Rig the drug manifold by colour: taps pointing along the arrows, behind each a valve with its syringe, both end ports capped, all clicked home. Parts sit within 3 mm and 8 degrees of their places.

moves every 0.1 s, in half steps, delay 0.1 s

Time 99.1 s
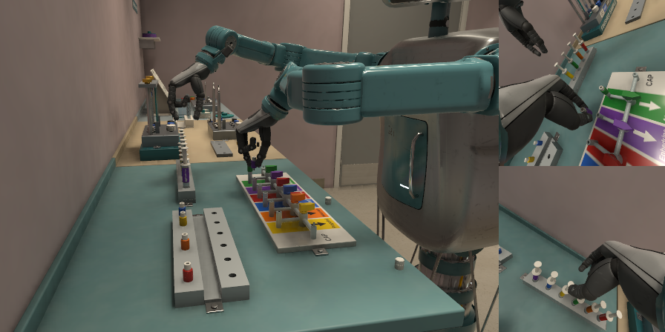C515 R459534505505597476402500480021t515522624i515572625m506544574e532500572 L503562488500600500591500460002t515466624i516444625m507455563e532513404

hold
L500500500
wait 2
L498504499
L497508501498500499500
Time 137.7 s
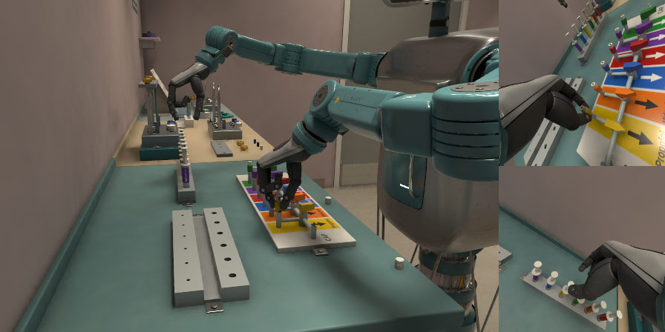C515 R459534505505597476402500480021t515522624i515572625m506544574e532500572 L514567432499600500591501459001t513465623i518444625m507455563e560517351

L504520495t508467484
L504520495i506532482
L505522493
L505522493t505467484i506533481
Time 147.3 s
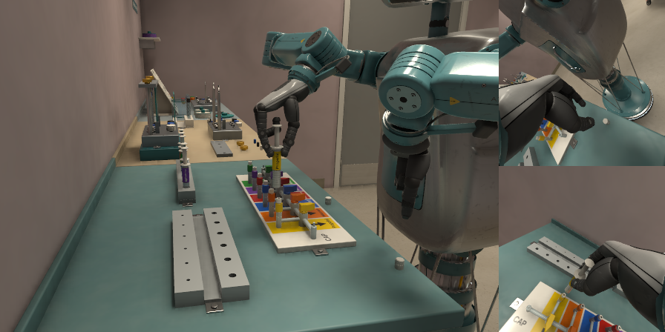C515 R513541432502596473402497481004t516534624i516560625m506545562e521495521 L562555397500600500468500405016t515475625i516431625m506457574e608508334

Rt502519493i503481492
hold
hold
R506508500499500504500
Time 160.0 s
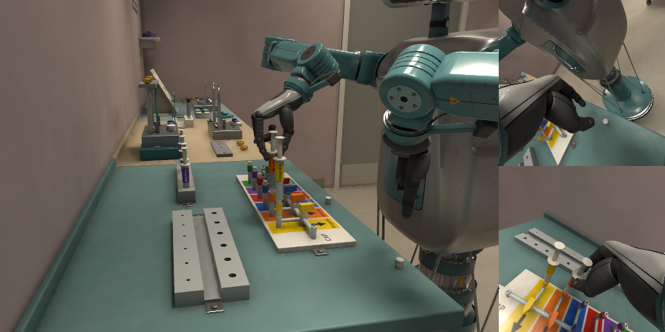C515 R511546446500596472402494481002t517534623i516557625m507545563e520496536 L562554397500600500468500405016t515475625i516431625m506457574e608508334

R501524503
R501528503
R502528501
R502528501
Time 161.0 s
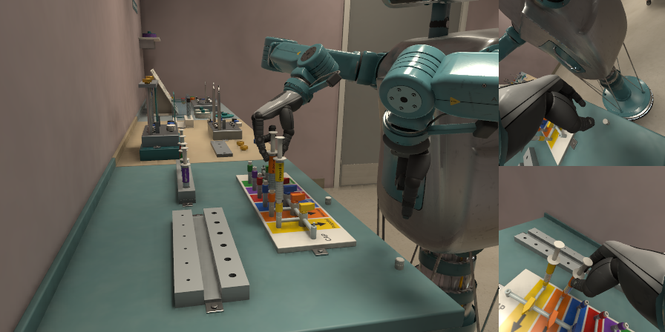C515 R511547447500596472402495481004t517533623i516559626m507545563e520497537 L562555397500600500468500405016t515475625i516431625m506457574e607508334

R500496500t500498500i500501500
R500494500t500498500i500502500
Rt500492500i500510499m500500503
R499496502t499491501i500512500m500500505
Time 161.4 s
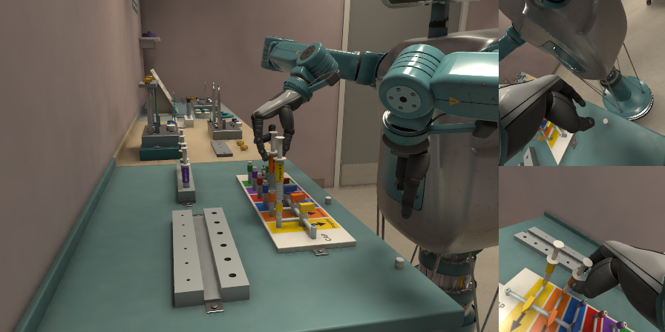C515 R511546447500596473402495481008t517530623i516561626m507545563e520496537 L562554397500600500468500405016t515475625i516431625m506457574e608508334

R496498516i499510500m500497506
R491500535m500499507e507492539
R475500559t499499500m500500506e512496564
R459498574503500499500t499499500
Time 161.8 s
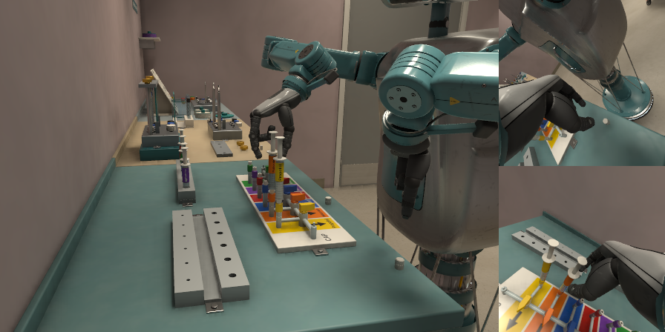C515 R510546452500596473402495481021t516522624i515572625m507543571e522495545 L562554397500600500468500405016t515475625i516431625m506457574e608508334

R437496574
R421492566
R414494561501500498500m500500501
R413494561501500496500e518502541
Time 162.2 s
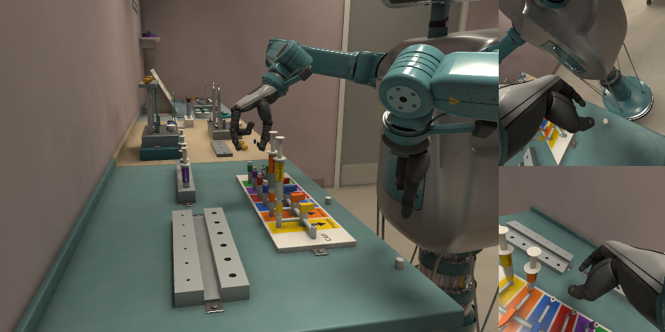C515 R496545467501596474402496481022t515521624i515573625m507544573e526498559 L562554397500600500468500405016t515475625i516431625m506457574e608508334

R410494562e517500534
R410492562503500499500e513500527
R412494563
R413494559503500499500
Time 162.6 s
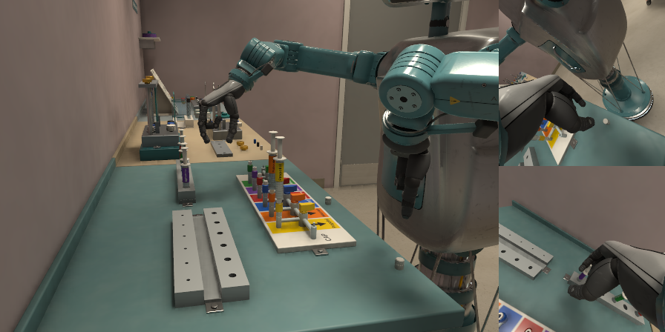C515 R477543480503597475402498481022t515521624i515573625m507543574e529498565 L562555397500600500468500405016t515475625i516431625m506457574e608508334

R419500555
R430506548
R453522533
R475538516502500501500
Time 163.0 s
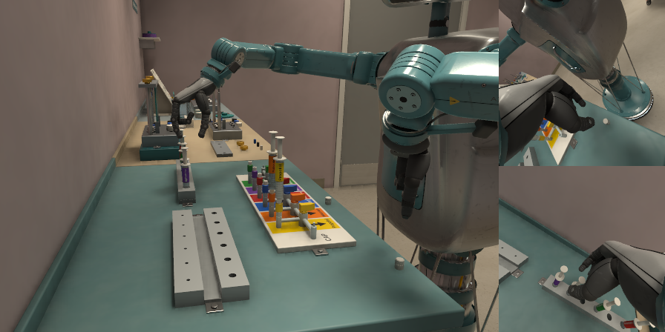C515 R461544492504597476402499481022t515521624i515573625m507543574e529501566 L562555397500600500468500405016t515475625i516431625m506457574e608508334

R490560505e495522496
R497576501e495526496
R500570500500500500500
R502550501
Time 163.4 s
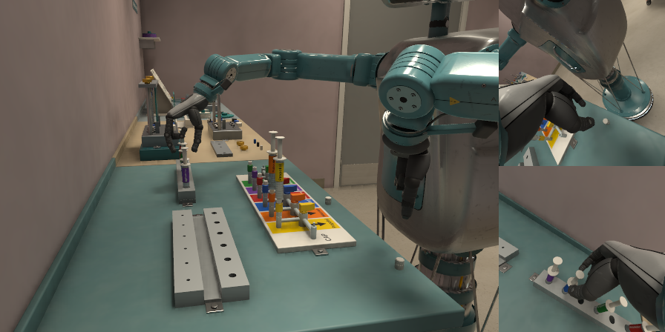C515 R459557493504597477402500481022t515521624i515573625m507543574e528506565 L562555397500600500468500405016t515475625i516431625m506457574e608508334

R500526500
hold
hold
hold
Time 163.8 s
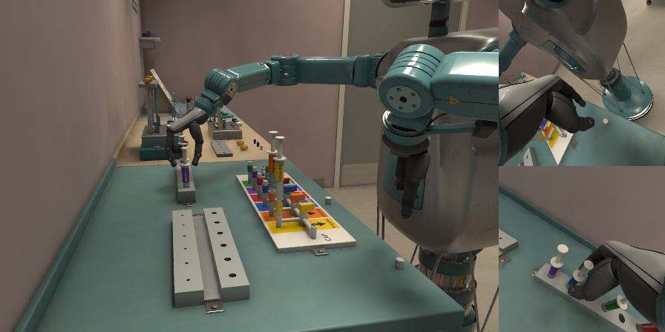C515 R459562493504597476402500481022t515521624i515573625m507543574e528508565 L562555397500600500468500405016t515475625i516431625m506457574e608508334

Rt500505500i500495500
hold
Ri500495500
Rt500504500i500495500
Rt499504500i500495500
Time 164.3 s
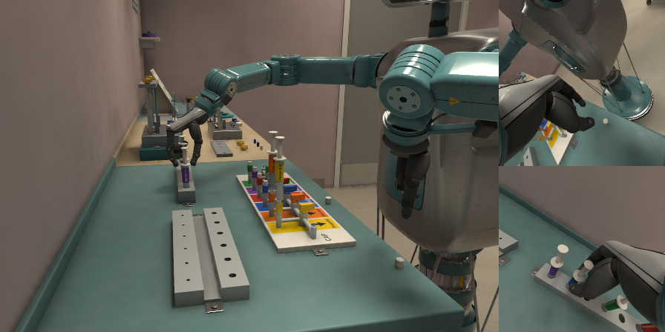C515 R459562493504597476402500481014t516526624i515567625m507543574e528508565 L562555397500600500468500405016t515475625i516431625m506457574e608508334

Ri500495500
Rt500504500i501495500
Rt500504500i500495500
Rt500504500i500495500
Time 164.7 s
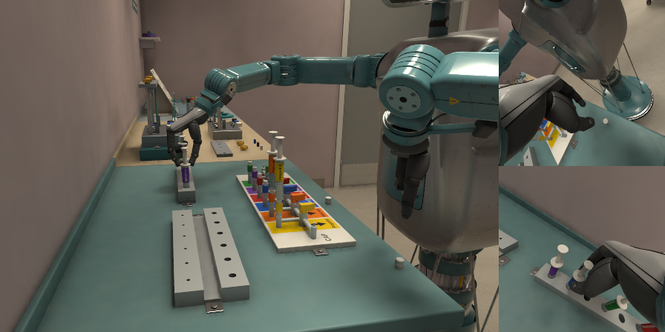C515 R459562493504597476402500481007t515531624i516561626m507544574e528508565 L562555397500600500468500405016t515475625i516431625m506457574e608508334

Rt500504500i500496500
Rt501508498i502491497m500500499
Rt502517494i503483493m500500497
Rt502523490i504477489
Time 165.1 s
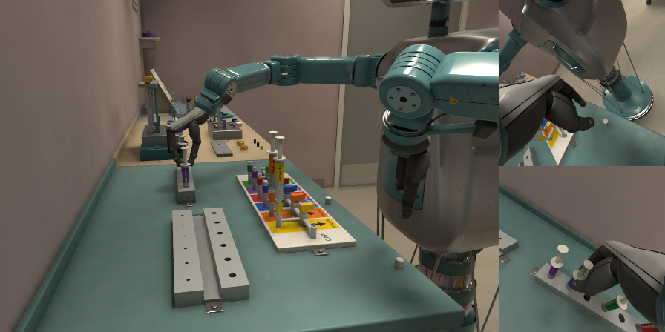C515 R459562493504597476402500481004t515533624i516559625m507544573e528508565 L562555397500600500468500405016t515475625i516431625m506457574e608508334

Rt502523491m500500497
Rt503524491i503476489m500500497
Ri499476489m500500497
R500490500t508520493i499478490m500500497
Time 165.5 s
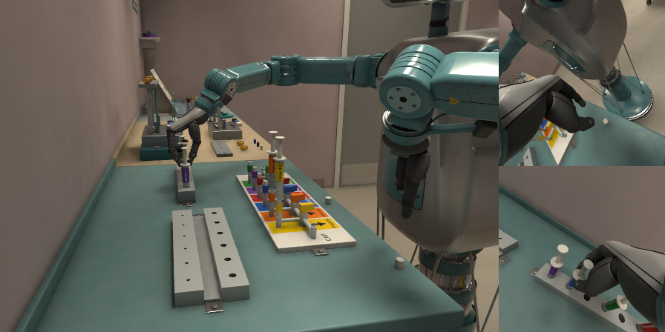C515 R459562493504597476402500481001t511535623i518558625m507544569e528508565 L562555397500600500468500405016t515475625i516431625m506457574e608508334

R500472500t508513496i500485494m500500497
R503454499t507512496i501487495m500500497
R508444495t504513496i502486495m500500497
R528444483t502514496m500500497
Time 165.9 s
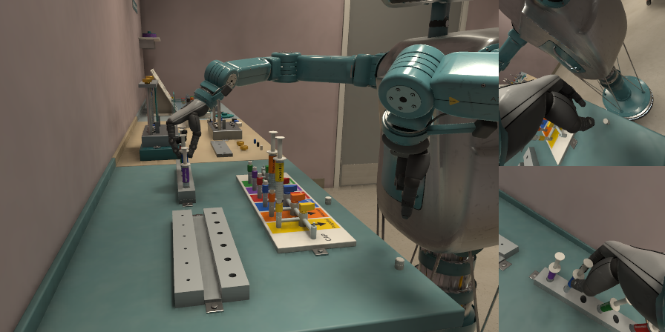C515 R460554492504597476402500481003t517533624i516558625m507544566e528504565 L562555397500600500468500405016t515475625i516431625m506457574e608508334

R551450466i503485495
R572460451499500502500t501516495m500501498e504470501
R586470443i503484494e501472496
R592476439497500501500t501518494i502482493e497480490
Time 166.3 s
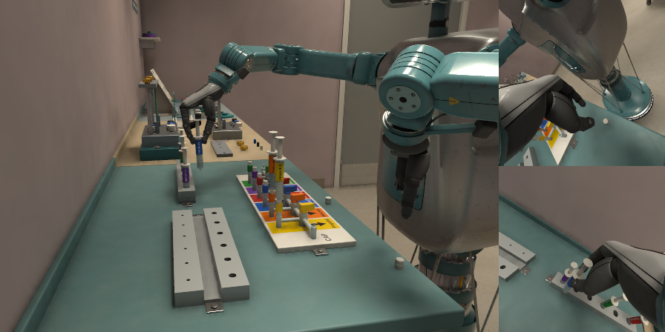C515 R474545483503597476402498481003t517533624i517558626m507545563e529499566 L562555397500600500468500405016t515475625i516431625m506457574e607508334

R594476440497500501500t502520492i503480491e494482483
R594478440497500501500t502523491i504477490e491478473
R592476439t503525490i504475488e488472463
R589482440499500502500t503525490i502474488
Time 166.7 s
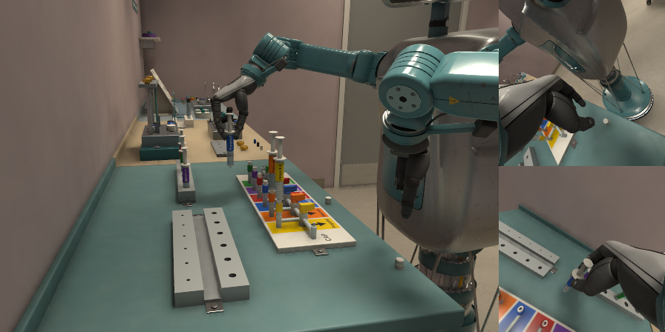C515 R493540470501597474402496481003t516534624i517558625m507545563e527494560 L562554397500600500468500405016t515475625i516431625m506457574e608508334

R581488445
R563498458498500499500i505475488
R537512476
R517518489
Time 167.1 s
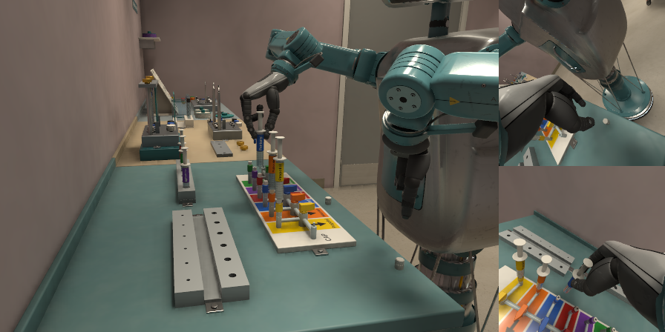C515 R507539461500596474402495481003t516534624i516558625m507545563e524492552 L562555397500600500468500405016t515475625i516431625m506457574e607508334

hold
R500504500
hold
hold
hold
